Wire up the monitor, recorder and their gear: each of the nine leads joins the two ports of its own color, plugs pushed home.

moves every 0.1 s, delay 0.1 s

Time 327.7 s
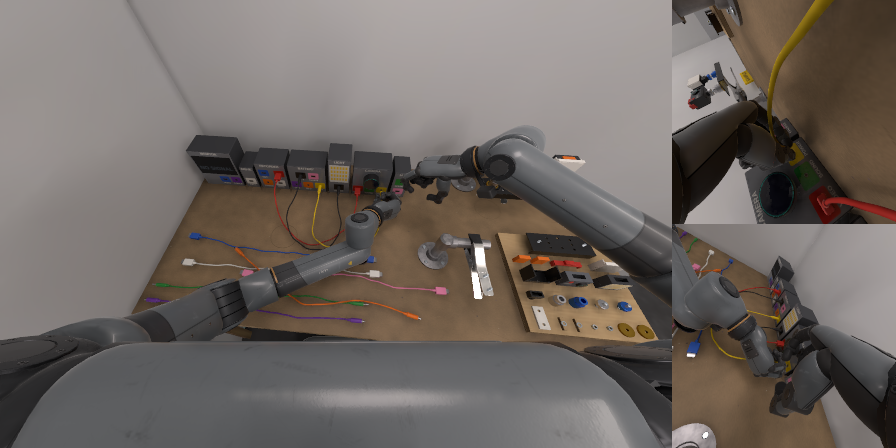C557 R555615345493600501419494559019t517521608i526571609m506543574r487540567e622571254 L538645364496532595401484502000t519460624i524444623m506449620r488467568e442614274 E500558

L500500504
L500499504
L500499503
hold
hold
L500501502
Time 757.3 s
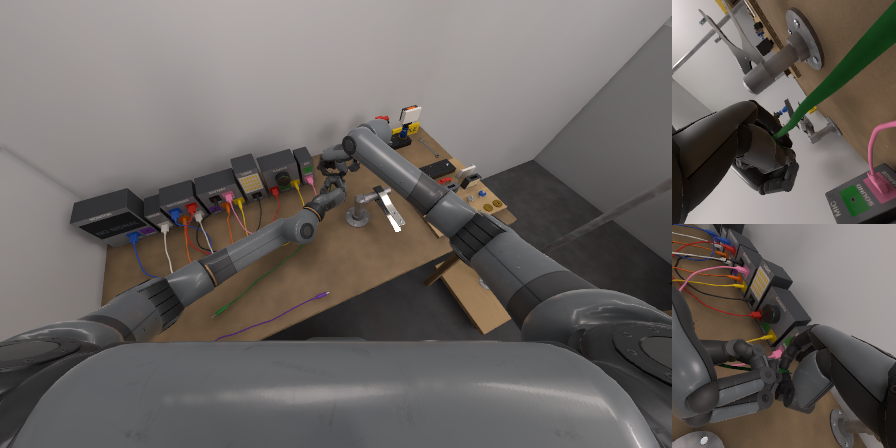C557 R496638384493600501414494551000t517535607i525554609m506545564r486543556e567593297 L496639376490507599400500490000t519461624i524445621m506455615r488467568e413607271 E500558

hold
hold
Lt499506502m500498501
Lt498510503m500496502
Rt505510497 Lm500495502
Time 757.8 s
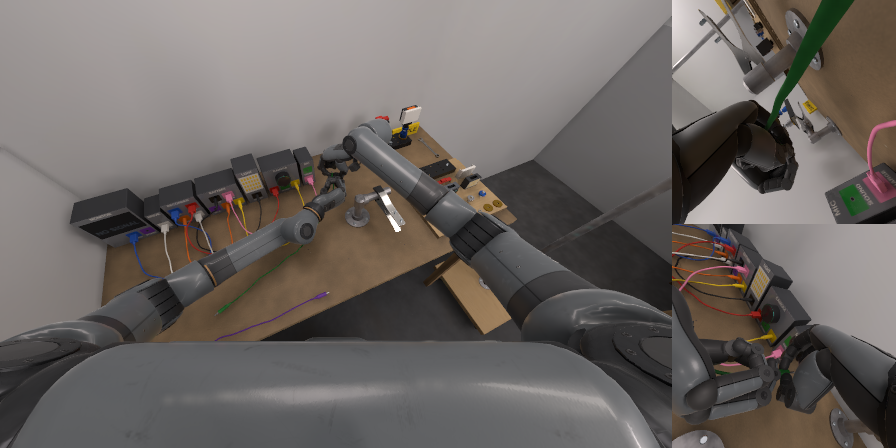C557 R496638384493600500414494551000t516536606i524553609m506545564r486543556e567593297 L496639376490507599400500490000t521456622i524445621m506456615r488467568e413607271 E500558

Lt500501500m500493504
Lt501496499m500490506
Lt501495499m500488508
R501501500 L499500501500499500500m500486509
R505499501 L494502503499495500500m500487508
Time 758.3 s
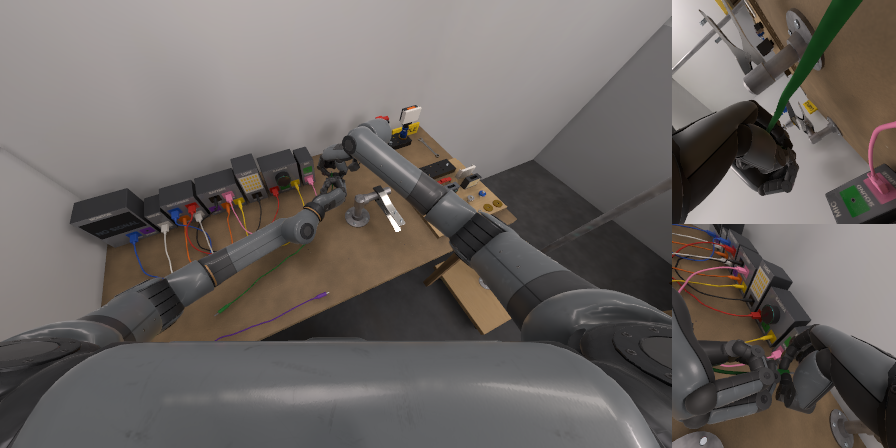C557 R496638384493600500414494551000t516536607i524553609m506545564r486543556e567593297 L497639376491507599400500491000t520462624i524449620m506455614r488467568e413607271 E500558

R510497504 L487505506497489499500i499507496m500487508
R519493507 L477510511496480499500
R526489510i499487490 L468518516494475499500m500492504
R527488510 L465525520493477500500i499508496m500499501
R522490510i499483487 L472523521495484500500i499507497m500499500
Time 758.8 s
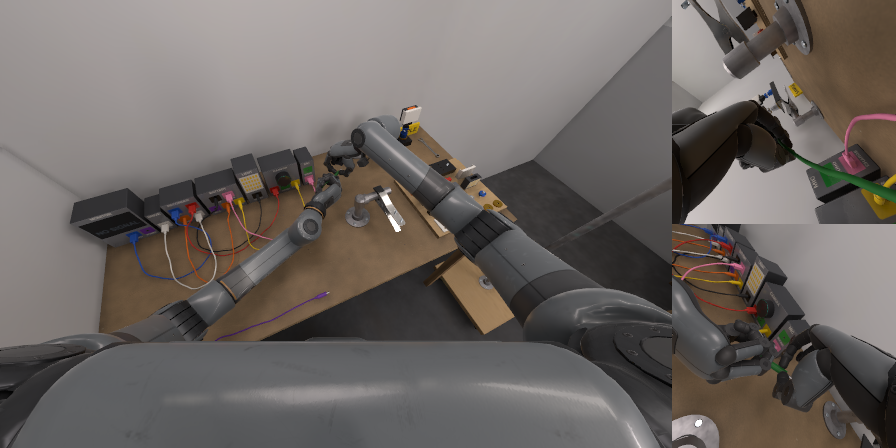C557 R503636387493600500415494552000t520536608i525557612m506545564r486543556e570591298 L488642380466512593406501466000t520461624i524449619m506444622r488467568e425616262 E500558

R514495507 L482515516498491500500
R507497503 L491508508
Rt500513492i499491495
Rt500511494i500493497
R500499500
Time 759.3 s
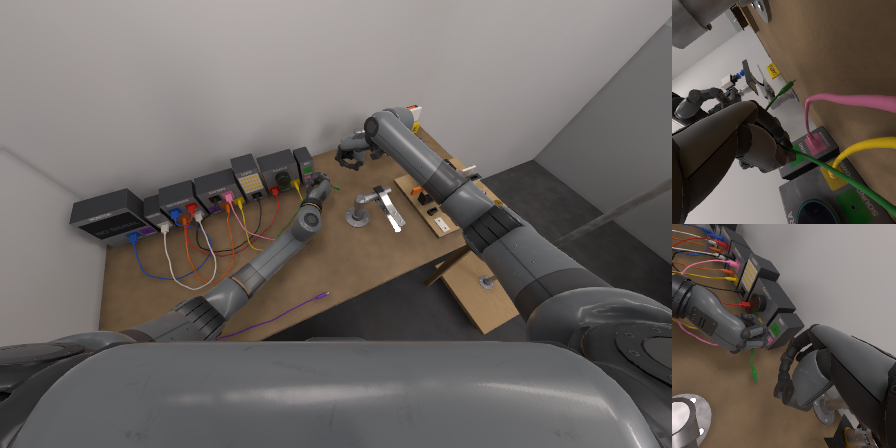C557 R509634390493600501414494551000t519537607i524549606m506545564r486543556e572589299 L479649386453516587412499452000t520462624i524451619m506443622r488467568e431617265 E500558

hold
Ri499492495
hold
Rt501508496i499493496m500500499r500501499
Rt500503498i500498499m500501497r500501498
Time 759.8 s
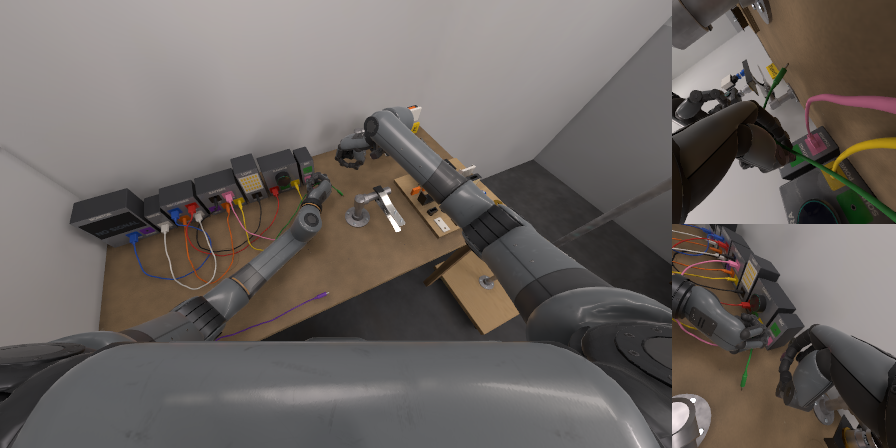C557 R509633390493600500414494551000t518539607i524549607m506545564r486543556e572589299 L479649386453516587412499452000t520462624i524451619m506443622r488467568e431617265 E500558

R500499500t500499500i500501501m500500499r500501499 L499501500
Rm500499502r500499502 L498502499
Rm500499505r500498504
R500499500t500501499m500499505r500498504
Rt501505498i500496498r500499503
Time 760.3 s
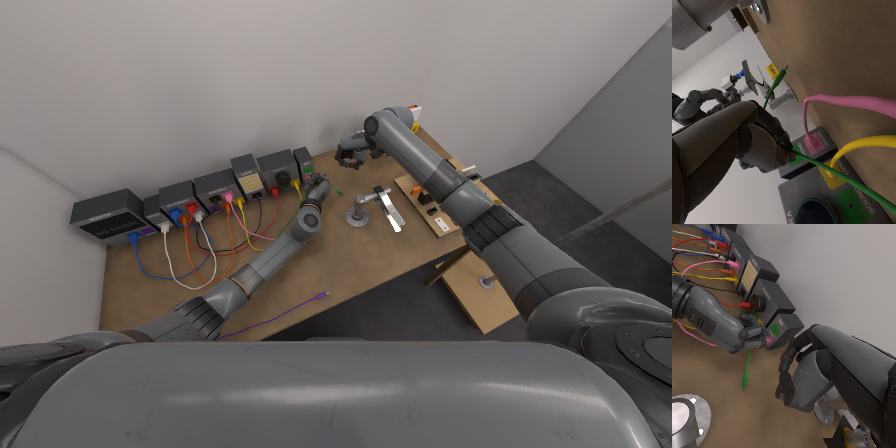C557 R509633390493600500414494551000t517537607i524550608m506545564r486542557e572589299 L479650386453516587412499452000t520462624i524451619m506443622r488467568e431617265 E500558

Rt501510495i499492495m500500501r500500501
Rt501509496i499493496m500500497r500501498 Lt500509500i500494504m500486505
Rt501503499i500498499 Lt500517500i501486505m500489503
Rt501500500i500501500r500501497 Lt500518500i501485506m500493502
Rm500500501r500499500 Li501484504m500501499
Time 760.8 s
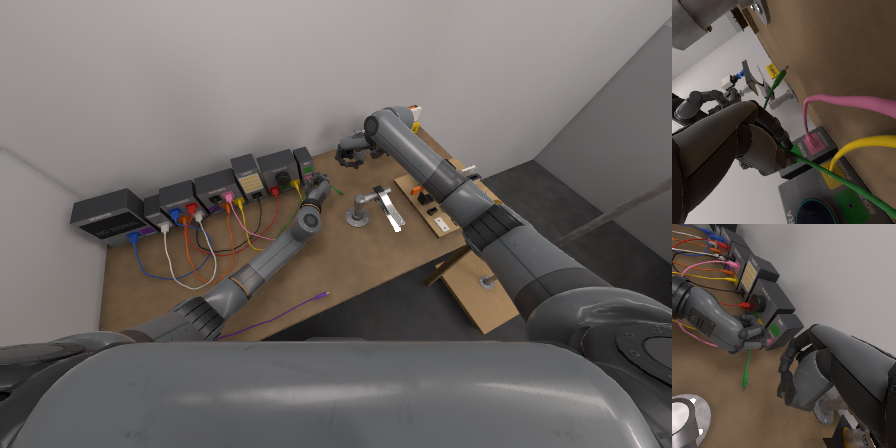C557 R509633390493600501414494551000t516539606i524549607m506544565r487542558e572589299 L479650386453516587412499452013t520469624i524446622m506433626r488467568e430617265 E500558

Rm500500502r500499502 Li501484503
Rm500500503r500499503 Li501483502
Li501483501
Ri500499500m500500502r500500502 Li502483500
Li501485499
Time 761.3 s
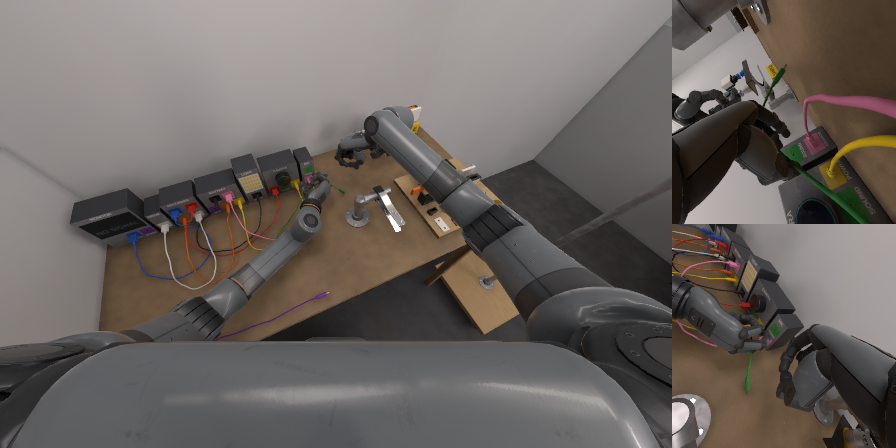C557 R509633390493600501414494551000t517538607i524550608m506544567r487541560e572589299 L479650386453516587412499452038t520481624i527420627m506434625r488467568e430617265 E500558

Li501488499
Li501491499
Li501492499
Li501492498
Li501494498
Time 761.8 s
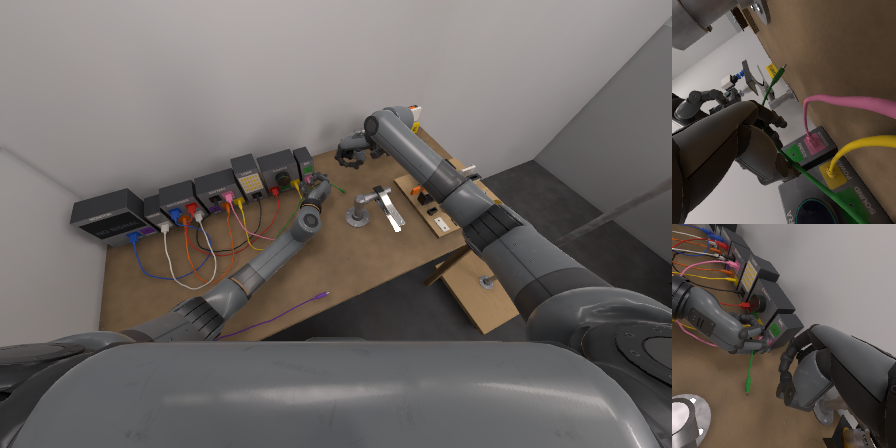C557 R509633390493600501414494551000t517538607i524550608m506544568r487541561e572589299 L479650386453516587412499452048t520482624i528400625m506434625r488467568e430617265 E500558

hold
Ri500499500 L500500499499500500500
L500500495496500499500
L500498489493500498500
Rt501502500i500498500 L499495481489499496500e505508476
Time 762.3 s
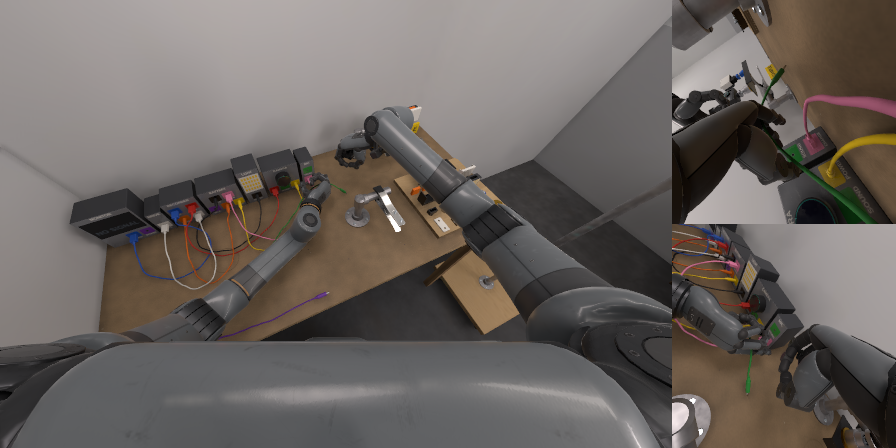C557 R509633390493600500414494551000t517538607i524550608m506544568r487541561e572589299 L479650385453518586412499452051t520482624i529395624m506434625r488467568e431617263 E500558

L498492476486499494500e497505478
L498492473483500493500e486501484
L497491472481500492500e477497492
Rt501503499i500499499 L497491471481500492500e474495497
L497491471481500492500e476494500
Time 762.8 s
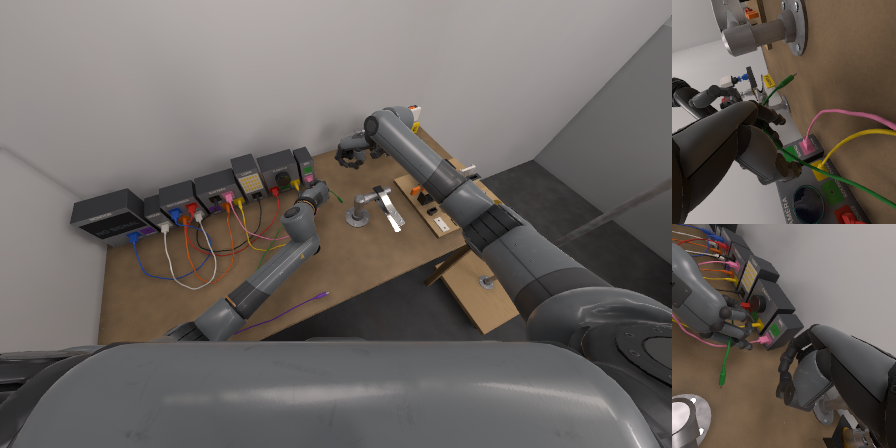C557 R509633390493600501414494551000t517538608i524549609m506544568r487541561e572589299 L478646373456545578412497453051t520482624i529395624m506434625r488467568e427619253 E500558

L497492475483500493500e481494501
L498493481487500495500e487495501
Rt500501499 L498495489492499497500
L499497496496499498500
Ri500499499 L499499499
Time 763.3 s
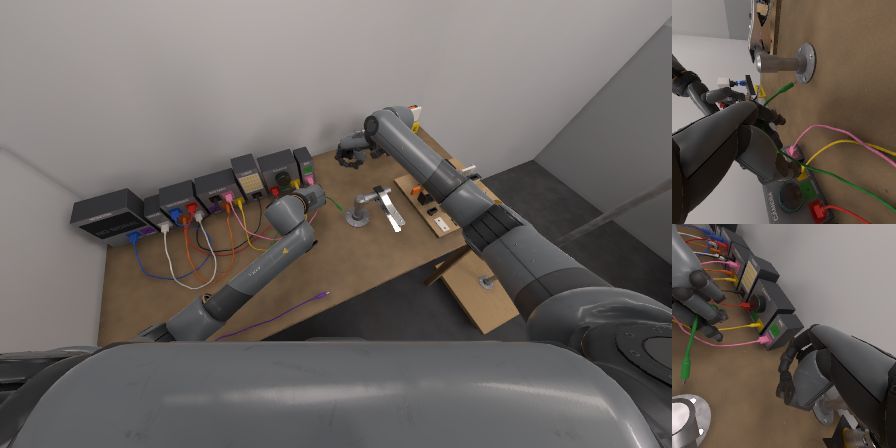C557 R509633390493600501414494551000t517539607i524550609m506544568r487541561e572589299 L477642361463568563411494454051t520482624i529395624m506434625r488467568e418616253 E500558

hold
Rt501502499
hold
hold
hold
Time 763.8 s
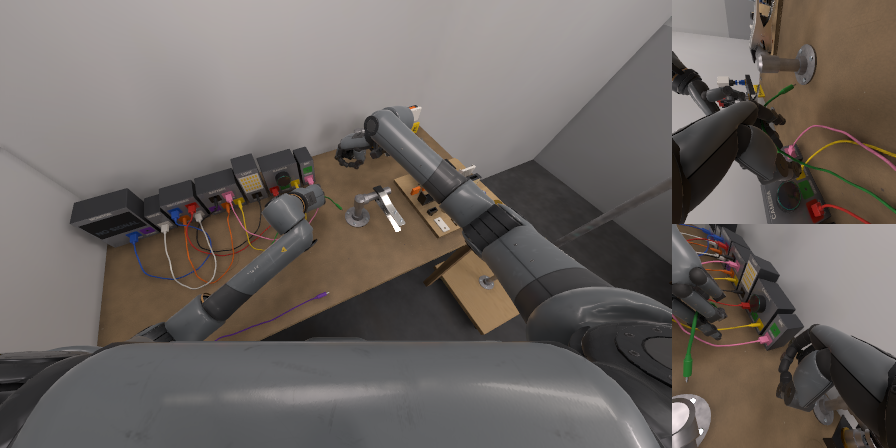C557 R509633390493600501414494551000t517539607i524550608m506544568r487541561e572589299 L476642360463569562411494454051t520482624i529395624m506434625r488467568e418616253 E500558

hold
hold
hold
Ri500498499
hold
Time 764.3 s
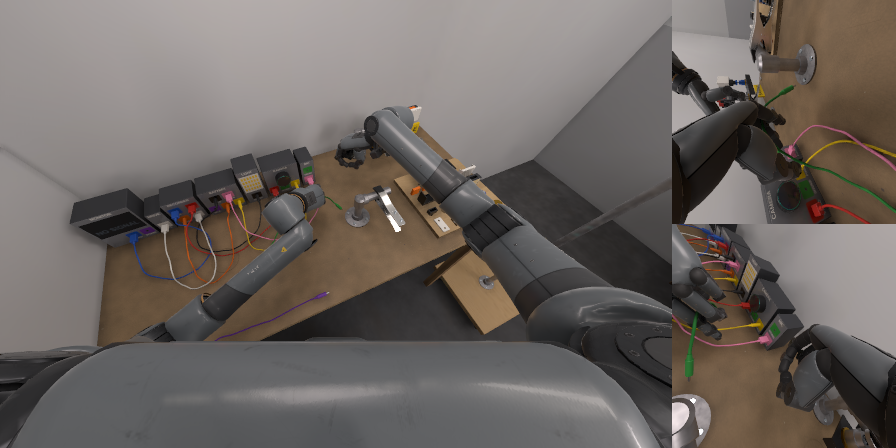C557 R509633390493600501414494551000t517539607i524550608m506544568r487541561e572589299 L476642360463569562411494454051t520482624i529395624m506434625r488467568e418616253 E500558

hold
hold
hold
Ri500499499
hold
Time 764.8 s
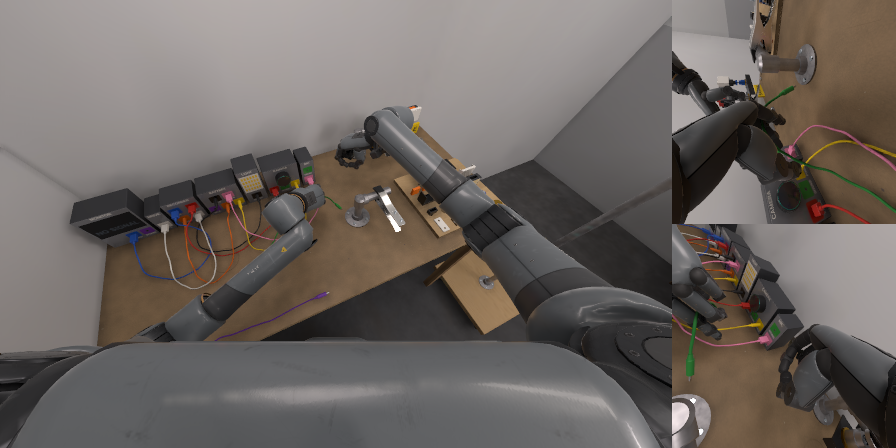C557 R509633390493600501414494551000t517539607i524550608m506544568r487541561e572589299 L476642360463569562411494454051t520482624i529395624m506434625r488467568e418616253 E500558

hold
Ri500499500
hold
hold
hold
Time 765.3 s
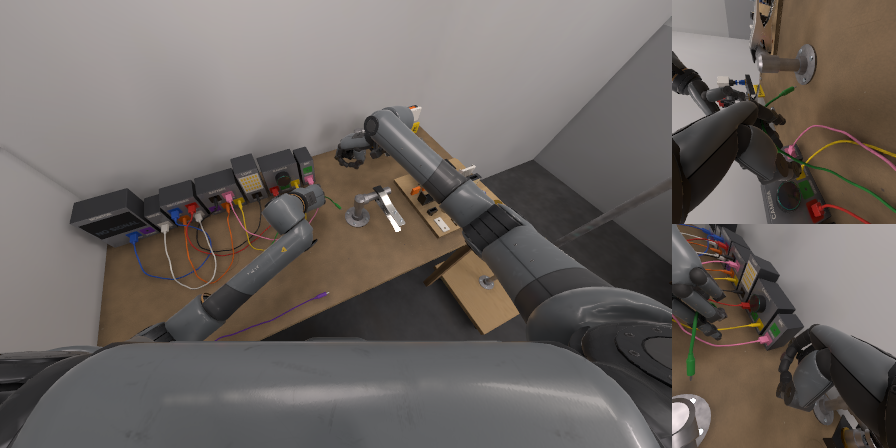C557 R509633390493600501414494551000t517539607i524550608m506544568r487541561e572589299 L476642360463569562411494454051t520482624i529395624m506434625r488467568e418616253 E500558

hold
hold
L500500495498500499500
Ri500498499 L500500489495500498500
L500501480492500497500
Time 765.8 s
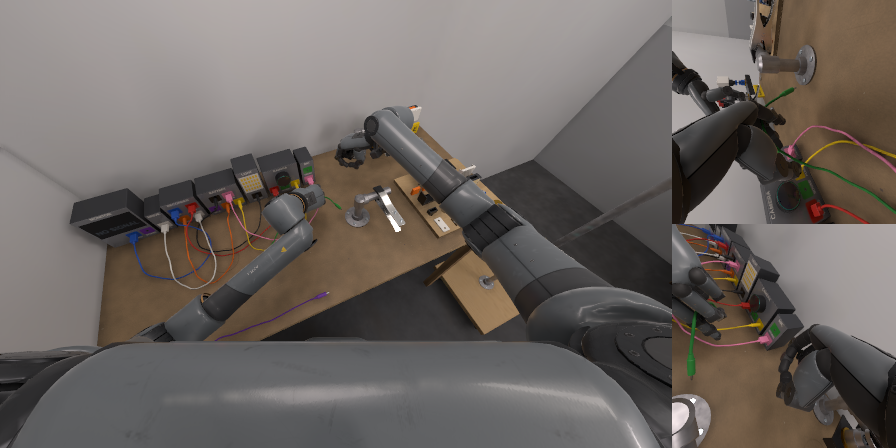C557 R509633390493600501414494551000t517539607i524550608m506544568r487541561e572589299 L476642359464570561411494454051t520482624i529395624m506434625r488467568e417616253 E500558

L499503472489500495500
L498505468486500494500
Ri500499499 L497507467485500493500
L496511467484500493500
L494513468484500494500
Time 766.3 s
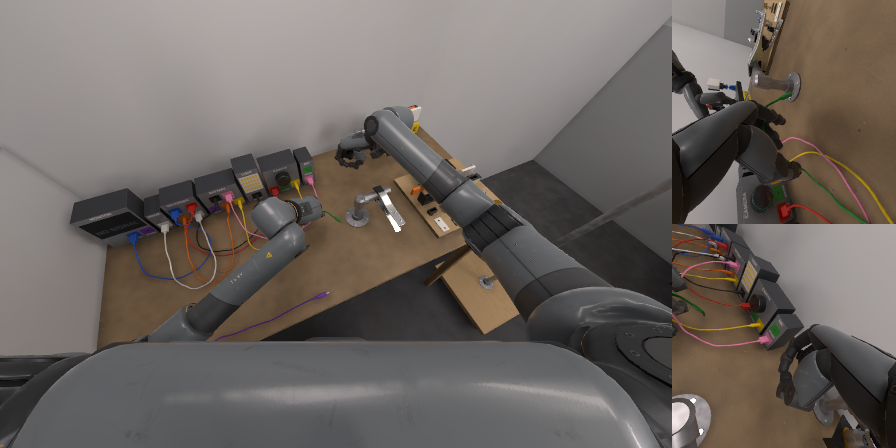C557 R509633390493600501414494551000t517539607i524550608m506544568r487541561e572589299 L476645344471585544411493455051t520482624i529395624m506434625r488467568e413615247 E500558

L493515470485500494500
L493516472485500494500
L494515476487500494500
L494513482490500495500
L496508490494500497500
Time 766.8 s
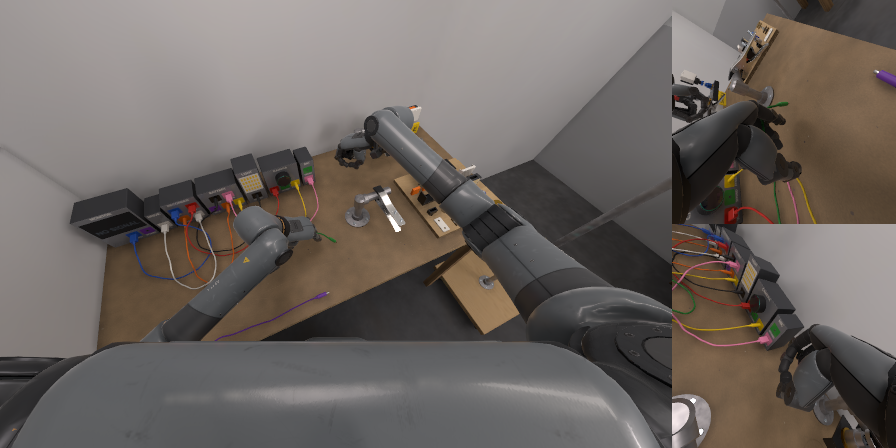C557 R509633390493600501414494551000t517539607i524550608m506544568r487541561e572589299 L473653328482596519410492458051t520482624i529395624m506434625r488467568e408613239 E500558

L498503496
hold
hold
hold
Li500498499
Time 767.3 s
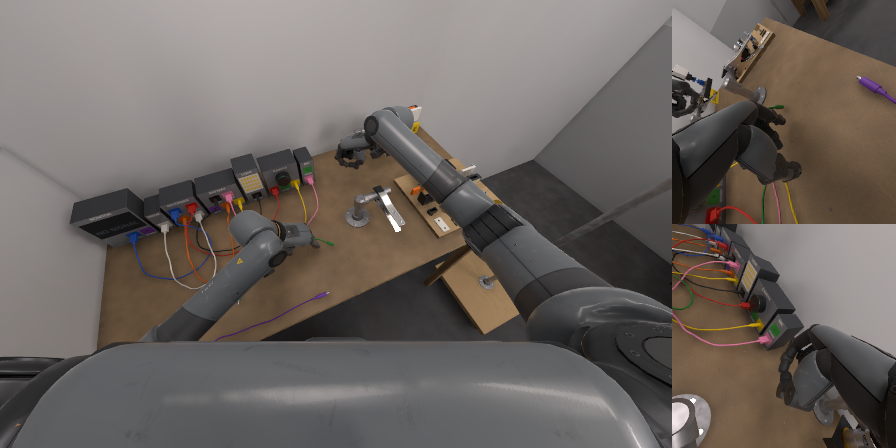C557 R509633390493600501414494551000t517539607i524550608m506544568r487541561e572589299 L472656325485598514410492458051t520482624i529395624m506434625r488467568e407613237 E500558

Li501492497m500514495
Lm500515493
Lm500515493
Lm500513491
Lm500513491
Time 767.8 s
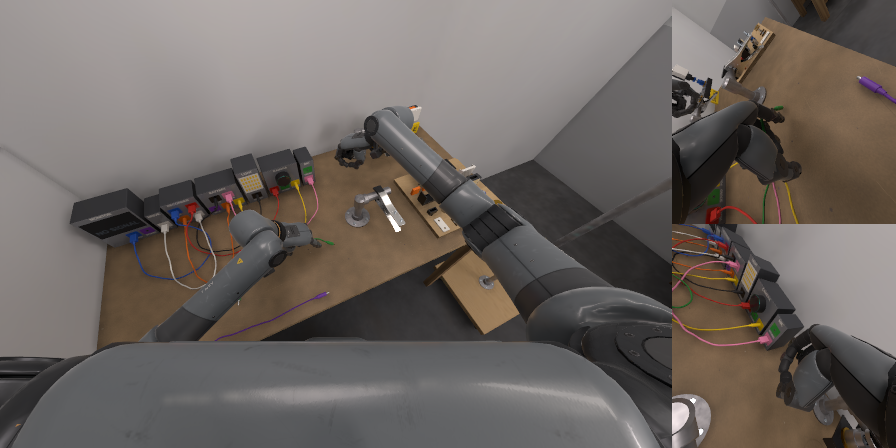C557 R509633390493600501414494551000t517539607i524550608m506544568r487541561e572589299 L472656325485598514410492458046t520482624i530389622m506448619r488467568e407613237 E500558

Lm500512490
Lm500511489
Lm500510489
Lm500507491
Lm500503493
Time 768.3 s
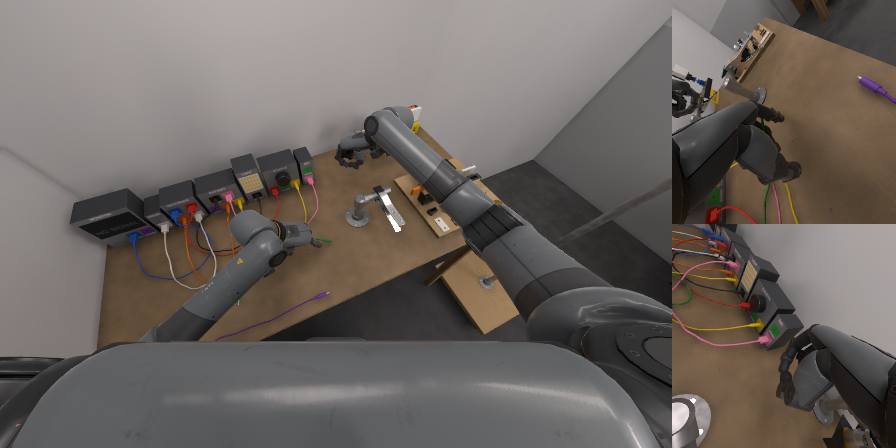C557 R509633390493600501414494551000t517539607i524550608m506544568r487541561e572589299 L472655325485598514410492458037t520482624i530389621m506466603r488467568e407613237 E500558

Lm500501494
Lm500500495
Lm500500495
Lm500500495
Lm500500495
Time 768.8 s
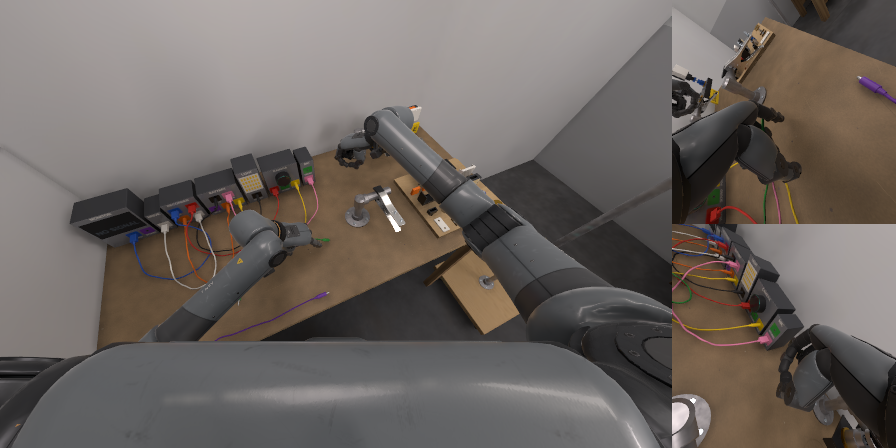C557 R509633390493600501414494551000t517539607i524550608m506544568r487541561e572589299 L472656325485598514410492458036t520482624i530389621m506469593r488467568e407613237 E500558

Lm500499495
Lm500499495
Lm500499495
Lm500499495
Lm500499495
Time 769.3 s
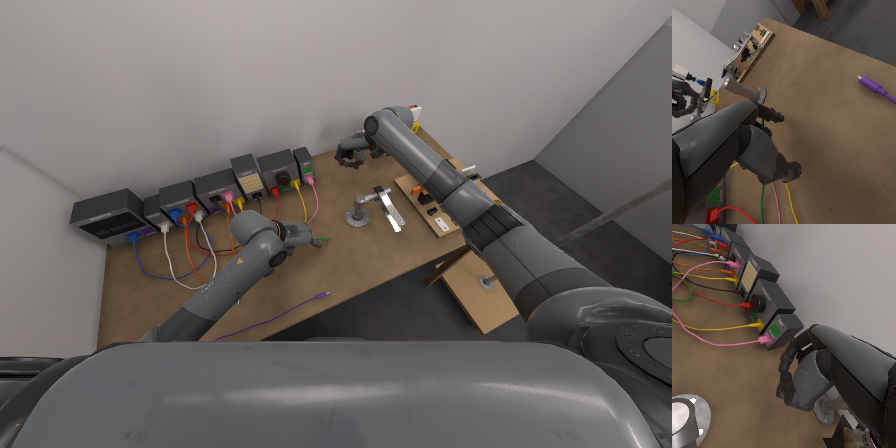C557 R509633390493600501414494551000t517539607i524550608m506544568r487541561e572589299 L472656325485598514410492458037t520482624i530389621m506468585r488467568e407613237 E500558

Lm500498495
Lm500497508r500500507
Lm500495511r500498510
Lm500495511r500497510
Lm500493511r500496510
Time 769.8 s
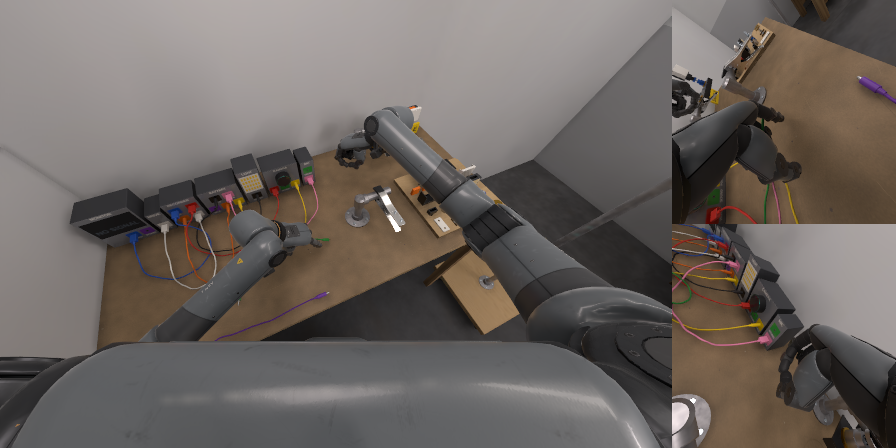C557 R509633390493600501414494551000t517539607i524550608m506544568r487541561e572589299 L472656325485598514410492458038t520482624i530388621m506465588r488467574e407613237 E500558

Lm500492510r500495510
Lm500491510r500495510
Lm500490510r500494510
Lm500490509r500493510
Lm500489509r499492509
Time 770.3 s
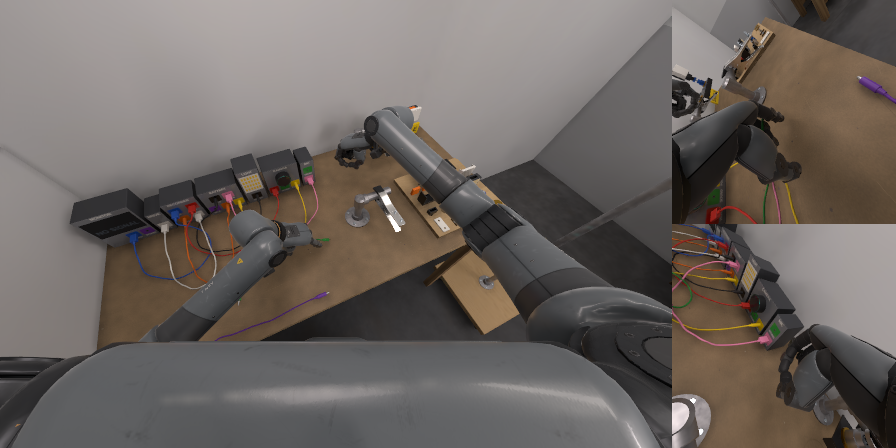C557 R509633390493600501414494551000t517539607i524550608m506544568r487541561e572589299 L472656325485598514410492458044t520482624i530388621m506453603r487460589e407613237 E500558

Lm500488508r499491509
Lm500487507r499490508
Lm500487506r499490508
Lm500486505r499489507
Lm500485505r499488506
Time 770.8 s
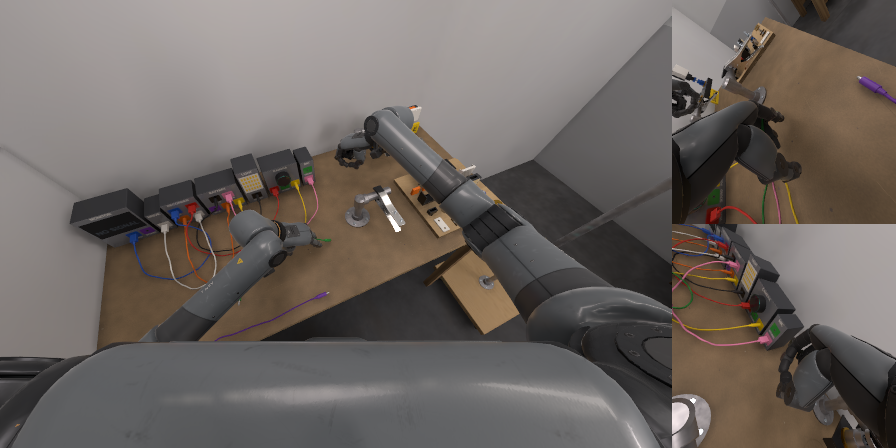C557 R509633390493600501414494551000t517539607i524550608m506544568r487541561e572589299 L472656325485598514410492458053t520482624i530388621m506434616r486446603e407613237 E500558

Lm500485504r499487506
Lm500486503r499487505
Lm500489502r499487504
Lm500491502r499489503
Lm500494502r499492503
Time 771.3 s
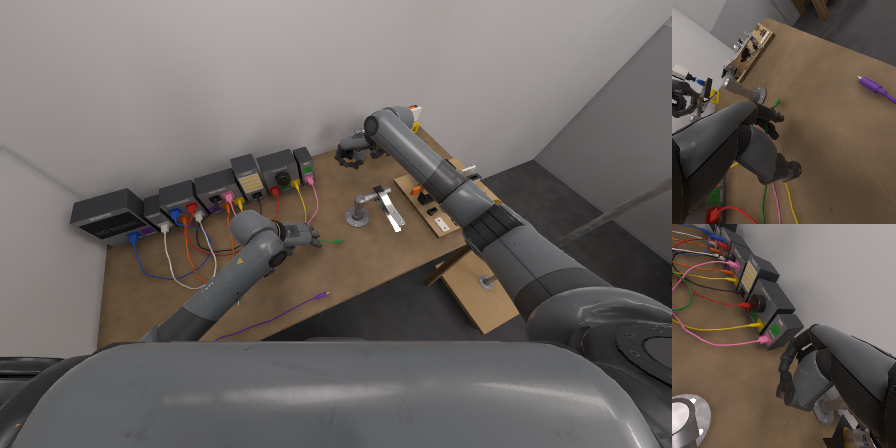C557 R509633390493600501414494551000t517539607i524550608m506544568r487541561e572589299 L472656325485598514410492458064t520481624i530388621m506412623r485427613e407613237 E500558

Lr500495503
Lr500496503
Lr500496502
Lr500495502
Lr500495502
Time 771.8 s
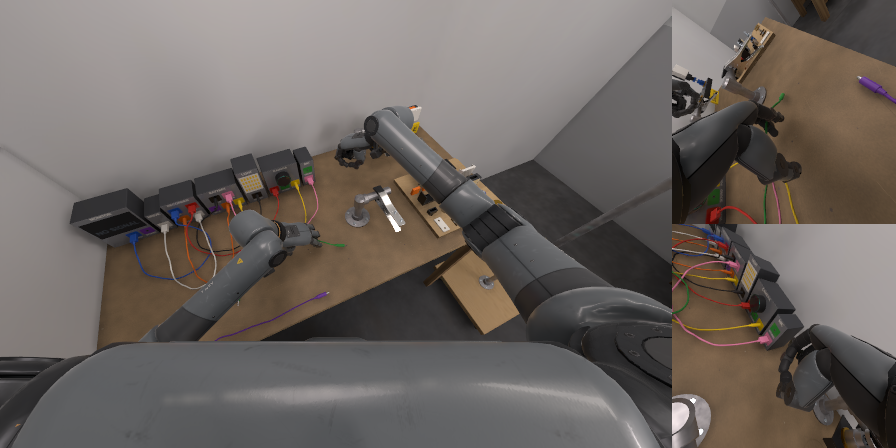C557 R509633390493600501414494551000t517539607i524550608m506544568r487541561e572589299 L472656325485598514410492458068t520482624i530388621m506406624r484417617e407613237 E500558

Lr500495502
Lr500495502
Lr500495502
Lr500495501
hold
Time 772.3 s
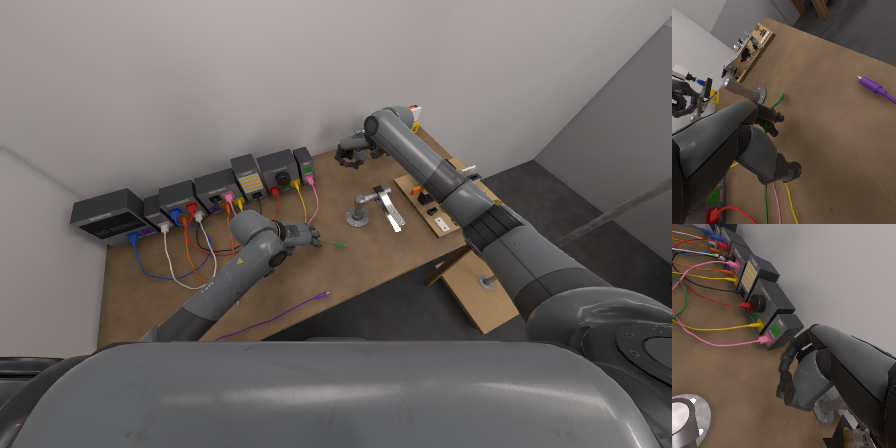C557 R509633390493600501414494551000t517539607i524550608m506544568r487541561e572589299 L472656325485598514410492458068t520482624i530388621m506406624r484410620e407613237 E500558

hold
hold
Li500496498m500496500r500496500
Li501493497m500485498r499489499
Lm500484498
Li501493496m500488499r499491499
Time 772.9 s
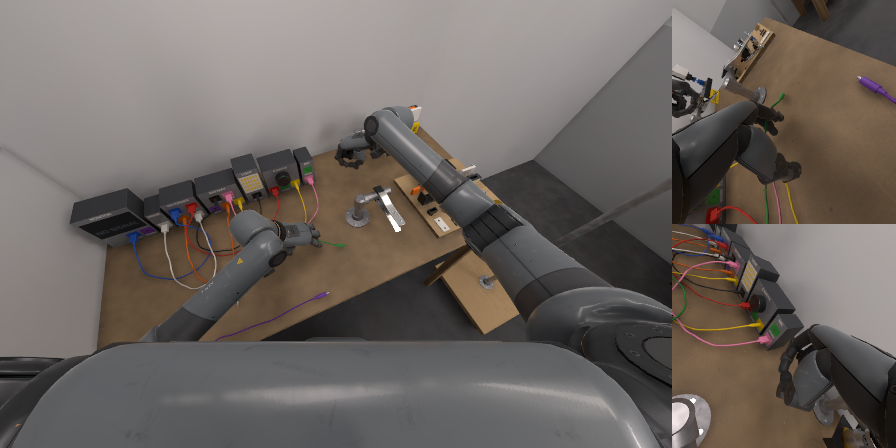C557 R509633390493600501414494551000t517539607i524550608m506544568r487541561e572589299 L472656325485598514410492458072t520482624i530386620m506400624r483404621e407613237 E500558

Li501491495m500493500r499493499
Li501491494m500494500r499494500
Li501493495m500495500r500495500
Li501494496r500495500
Li501494495r500496499
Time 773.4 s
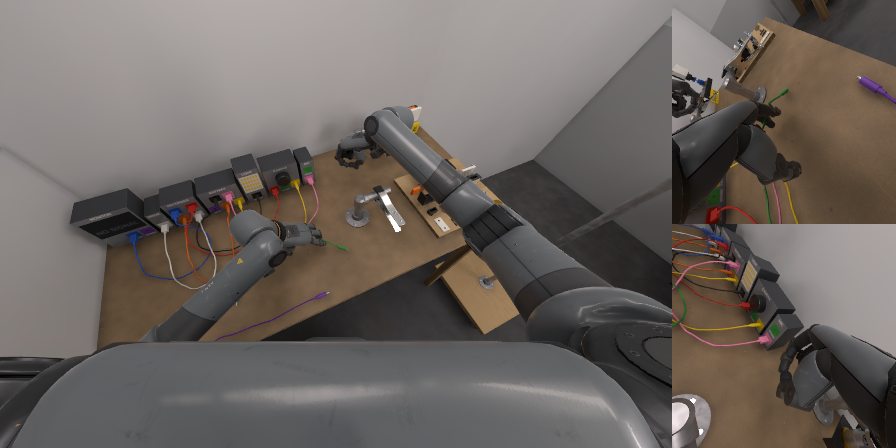C557 R509633390493600501414494551000t517539607i524550608m506544568r487541561e572589299 L472656325485598514410492458085t520481624i531376614m506384623r482392620e407613237 E500558

Li501494495
Li501493494
hold
hold
hold
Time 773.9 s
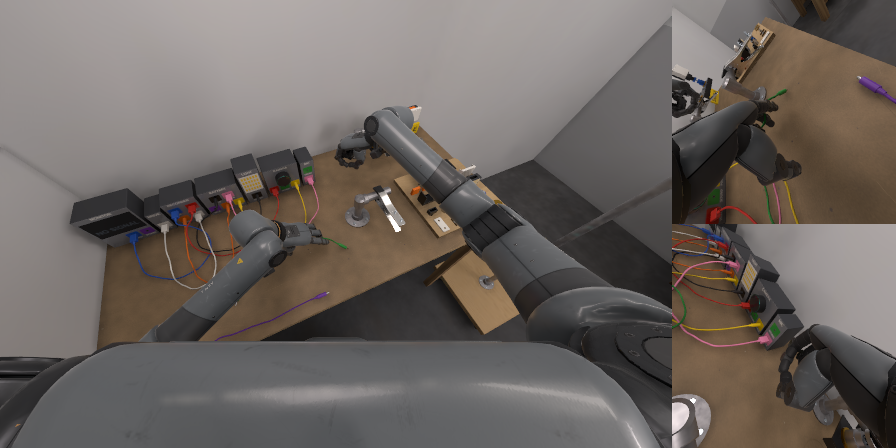C557 R509633390493600501414494551000t517539607i524550608m506544568r487541561e572589299 L472656325485598514410492458091t520482624i532367607m506382623r482389619e407613237 E500558

hold
hold
hold
hold
Li499509508m500486494r501510502
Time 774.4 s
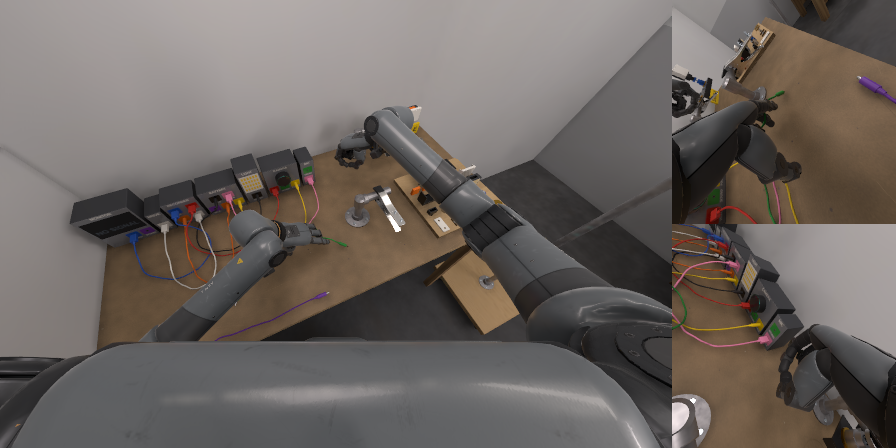C557 R509633390493600501414494551000t517539607i524550608m506544568r487541561e572589299 L472656325485598514410492458091t520482624i532366606m506382623r482389619e407613237 E500558

Li499507506r502517504
Li498514510m500488494r502517504
Li498515509m500493497r502517502
Li498515508m500495498r502517501
Li498516507r502517500
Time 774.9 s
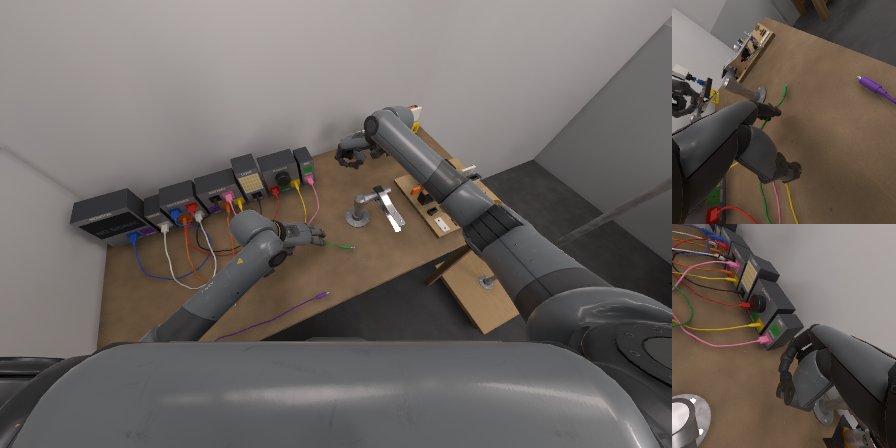C557 R509633390493600501414494551000t517539607i524550608m506544568r487541561e572589299 L472655325485598514410492458091t520482624i531380617m506367616r483408623e407613237 E500558

Li498516506r501516498
Li498516505r501516497
Li498517504r501516496
Li498517503r501515495
Li498517501r501515494
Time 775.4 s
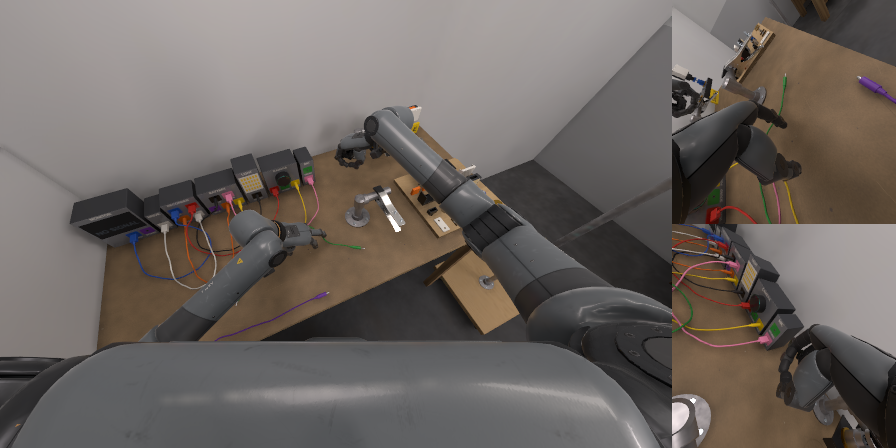C557 R509633390493600501414494551000t517539607i524550608m506544568r487541561e572589299 L472655325485598514410492458080t520481624i528405626m506364615r486434621e407613237 E500558

Li499513500r501513494
Lt500492500i500494498m500509505r501512495
Li499507499m500516508r501513491
Li499509499m500516508r501512491
Li499514499m500517507r501512490
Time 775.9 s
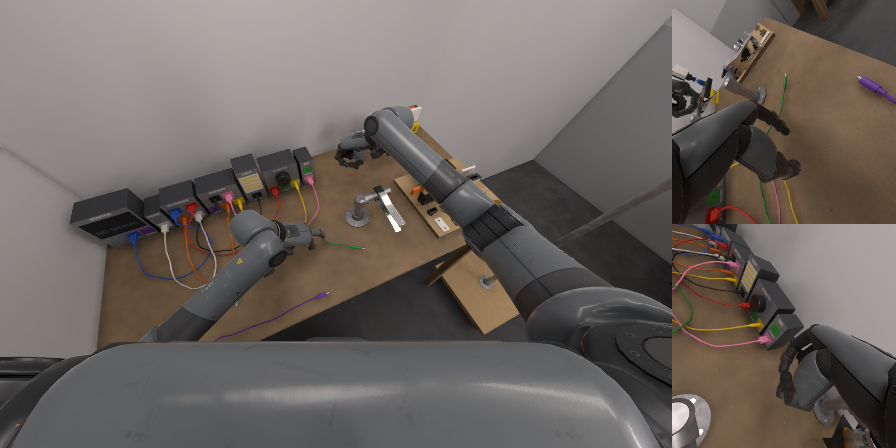C557 R509633390493600501414494551000t517539607i524550608m506544568r487541561e572589299 L472656325485598514410492458065t520476624i527417627m506372620r487455612e407613237 E500558

Li499508498m500517505r501510489
Lm500517504r501510489
Lm500518503r500508490
Lm500518502r500505491
Lm500518500
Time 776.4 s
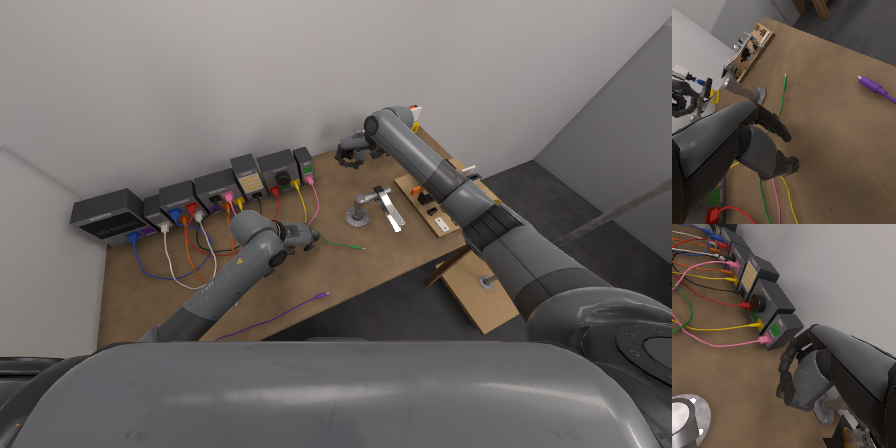C557 R509633390493600501414494551000t517539607i524550608m506544568r487541561e572589299 L472655325485598514410492458042t520474624i525432625m506398628r489472595e407613237 E500558

Lm500517499r500500495
Lm500517498r500500495
Lm500517497r500499495
Lm500516496r500499495
R500500499i500499500m500500501 Lm500516495r500499496
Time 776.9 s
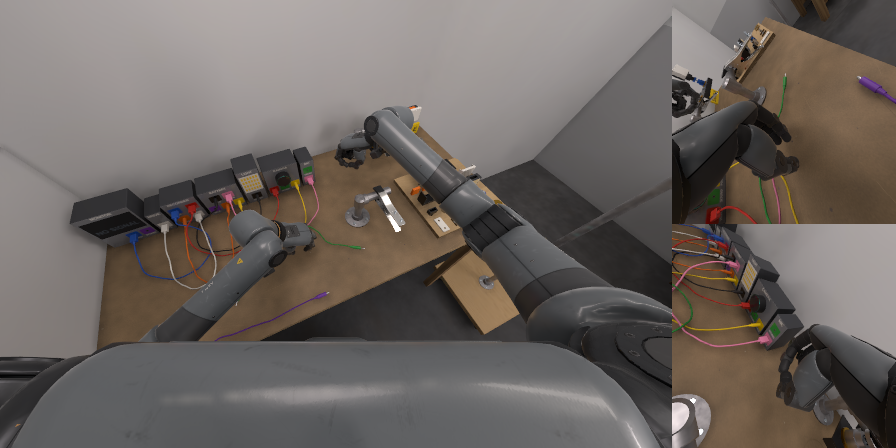C557 R509633390493600501414494551000t517539607i524550608m506544568r487541561e572589299 L472655325485598514410492458028t520474624i525432625m506426627r489474585e407613237 E500558

R501498493500504500500t500498500i500503501m500500502r500499502 Lm500515494r500499495
R504496486500509500500t500492501i501511501m500500505r500499504 Lm500514493r500499495
R507493474500516500500t500489500i501515500m500500505r500499505 Lm500513494r500499496
R510489463500522500500i501512500m500500505r500500504 L501500499m500509496r500498496
R511487456500526500500 Lr500498496
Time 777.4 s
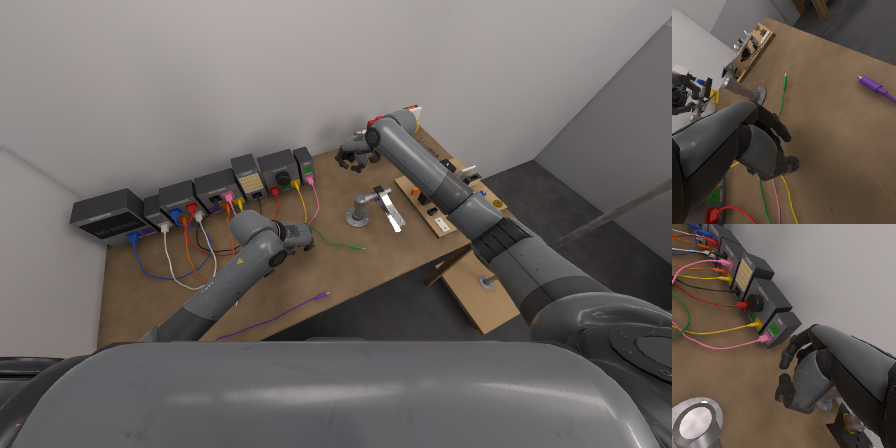C558 R511631384494600502422494563003t517532608i525559609m506544573r487540564e578594292 L472656324485598514410492458016t520474624i525432625m506450618r488472577e407613237 E500558

R511487454499529500500m500500501r500500501 L500500499r500498496
R511487454499530500500 Lr500498496
R512487455500530499500 Lr500498496
R511489456500530499500 Lr500498496
R510493457499530500500 Lr500498497
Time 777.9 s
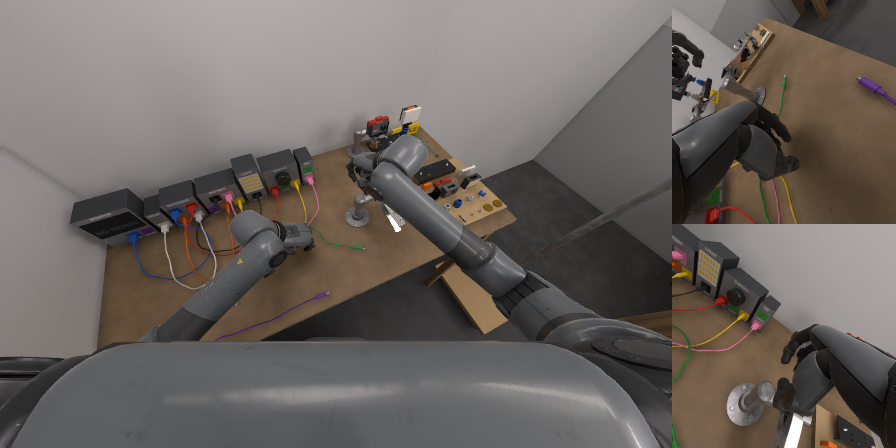C557 R517624360495600505466493594011t517528607i526565609m506544575r487540567e587606272 L472656324485598514410492458013t520474624i525432625m506455616r488469571e407613237 E500558

R508501461499530500500
R505511466499530499500
R501522470499529499500
R499532474499529499500
R497541478499529499500
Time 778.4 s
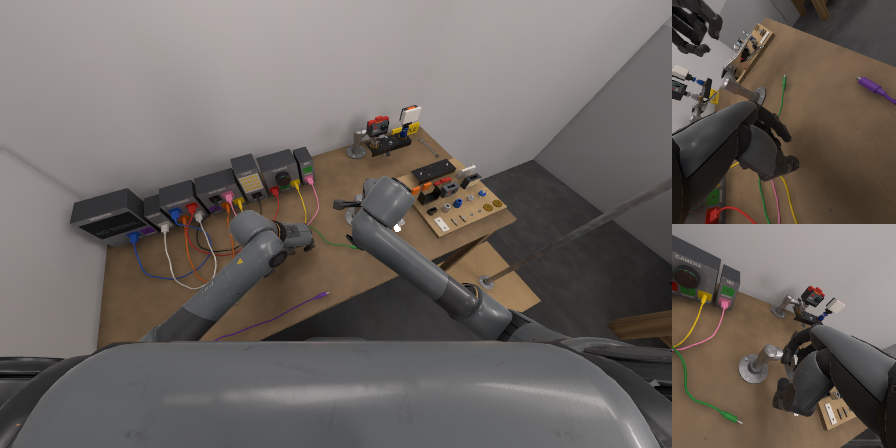C557 R521627340498600507521493597011t517528607i526565609m506544575r487540567e580615257 L472656324485598514410492458013t520474624i525432625m506455616r488467568e407613237 E500558

R495546481499528499500
R495547486499522499500e481507486
R497547491500515500500e489504490
R499542495500508500500
R500534498
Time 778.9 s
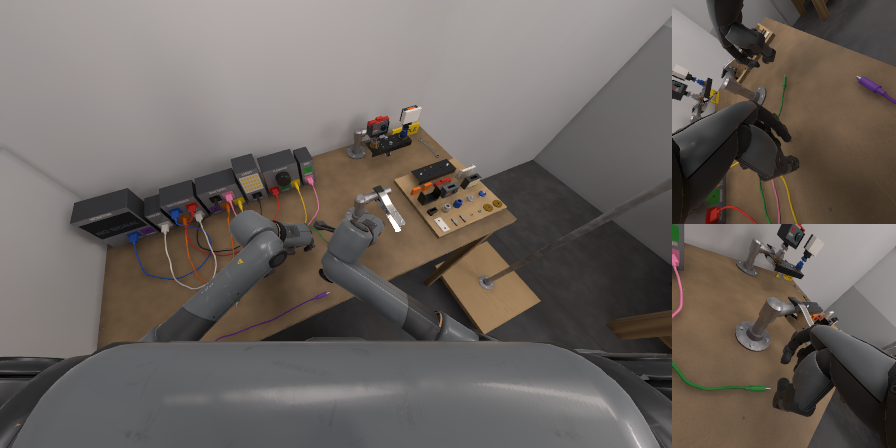C557 R519651331502600507562494578011t517528607i526565609m506544575r487540567e570620248 L472656324485598514410492458013t520474624i525432625m506455616r488467568e407613237 E500558

R499521499
R499510499500500500500
hold
hold
hold
